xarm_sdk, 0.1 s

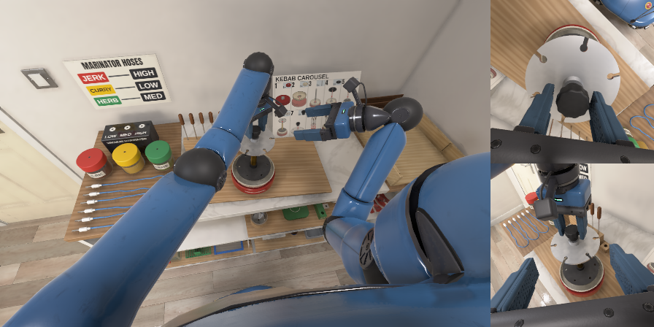R 476 -331 1277, 62 61 -49, 70 -71 0, 94. L 584 -223 1181, 0 0 -100, -33 95 0, 47. Base. Camera 100 -24 1709, 56 -19 -81, -32 -95 0
right.set_servo_cartesian([476.3, -331.1, 1277.4, 179.8, -60.9, 44.9])
right.set_gripper_position(850)
left.set_servo_cartesian([584.3, -223.0, 1181.1, 179.9, 0.0, -161.0])
left.set_gripper_position(429)
base.move(0.0, 0.0, 0.0)

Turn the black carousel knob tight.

right.set_servo_cartesian([476.2, -331.2, 1277.3, 179.8, -60.9, 44.9])
left.set_servo_cartesian([584.1, -223.1, 1181.0, 180.4, 0.1, -134.0])
base.move(0.0, 0.1, 0.0)
